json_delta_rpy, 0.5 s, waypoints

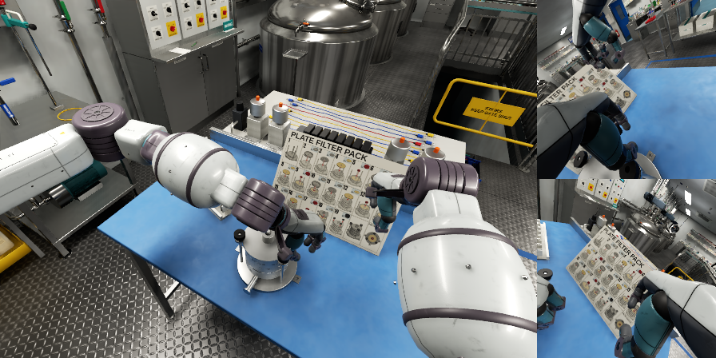R 759 -511 250, 0 -1 -100, 94 35 -1, 20, tips 24 30 133, 25 86 135, 9 54 92. L 630 -372 158, 0 0 -100, -86 51 0, 31, tips 29 -40 151, 30 -91 155, 6 -91 155. Base. Camera 242 -471 773, 65 34 -68, 48 -88 2

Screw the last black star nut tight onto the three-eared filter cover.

{"right": {"position": {"x": -2.9, "y": 0.4, "z": 2.3}, "rotation": {"roll": 0.1, "pitch": 0.1, "yaw": 0.0}, "thumb": {"thumb_x": -0.1, "thumb_y": 0.1, "thumb_z": 0.0}, "index": {"index_x": -0.7, "index_y": 0.1, "index_z": 0.8}, "middle": {"middle_x": 0.0, "middle_y": -0.3, "middle_z": -0.3}}, "left": {"position": {"x": -29.8, "y": 29.3, "z": 2.0}, "rotation": {"roll": 0.2, "pitch": 0.1, "yaw": 0.1}, "grip": 0.45, "thumb": {"thumb_x": -13.8, "thumb_y": 23.6, "thumb_z": 2.5}, "middle": {"middle_x": 0.1, "middle_y": 0.5, "middle_z": 0.2}}, "base": {"forward": -0.6, "left": -0.1, "turn_left": -0.1}}
